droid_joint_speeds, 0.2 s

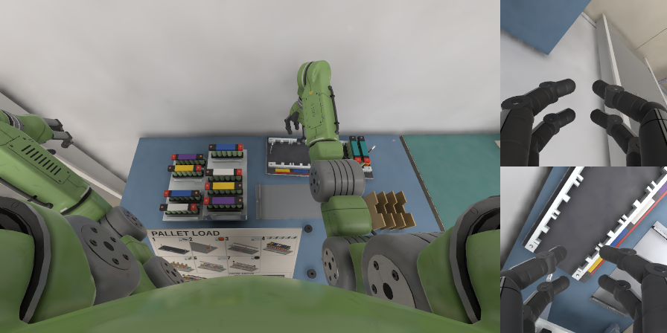R joints -2 9 66 28 130 132 -83, 581 -187 186, -2 -3 -100, -81 -59 4, 33, tips 19 -24 147, 18 24 146, -18 24 147, -18 -24 146. L joints 47 -13 75 85 114 160 16, 399 519 383, 38 32 -87, -65 76 0, 17, tips 18 16 146, 18 -17 147, -18 -17 146, -18 16 146. Torso joints 841. Base. Head 0 62. Camera 98 1 819, 47 0 -88, 0 -100 0

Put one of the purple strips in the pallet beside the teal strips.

[-0.52, 0.19, -0.29, 0.23, -0.07, 0.20, 1.35, 0.74, 0.000, 0.000, 0.000, 0.000, 0.000, 0.000, 0.000, 0.000, 0.000, 0.000, 0.000, 0.000, 0.00, 0.00, 0.00, 0.00, 0.00, 0.00, 0.00, 0.87, 0.000, 0.000, 0.000, 0.000, 0.000, 0.000, 0.000, 0.000, 0.000, 0.000, 0.000, 0.000, 0.000, 0.000, 0.000, 0.00, 0.00, 0.00]
